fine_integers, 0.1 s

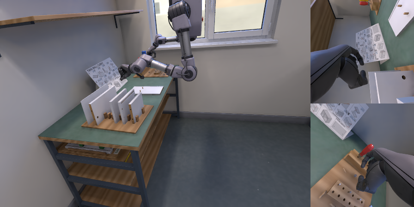R 430 -457 984, -2 -6 -100, 100 7 -2, 13, tips 15 27 109, 23 66 110, 5 43 74, -11 40 66, -27 37 60. L 479 245 1025, 80 20 -57, -38 90 -21, 6, tips 16 -31 108, 22 -62 110, 5 -43 74, -11 -40 66, -27 -38 59. Base. Camera -94 1317 1417, 26 -84 -47, -97 -24 -11
43018,-45730,98402,21187,22763,-888,1283,1550,2678,10856,2260,6583,10973,500,4339,7449,-1131,4009,6592,-2701,3747,5952,47936,24511,102549,-5485,21101,-106,645,1598,-3130,10839,2223,-6203,10985,500,-4347,7410,-1132,-4021,6598,-2708,-3775,5929,0,0,0

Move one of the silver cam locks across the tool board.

41454,-47059,96435,22659,22270,-905,1264,1555,2669,10857,2251,6627,10966,500,4338,7405,-1133,3932,6600,-2702,3749,5941,47952,24527,102559,-5490,21090,-85,675,1606,-3077,10838,2231,-6213,11016,500,-4348,7421,-1136,-4014,6566,-2711,-3774,5938,-5,6,-1
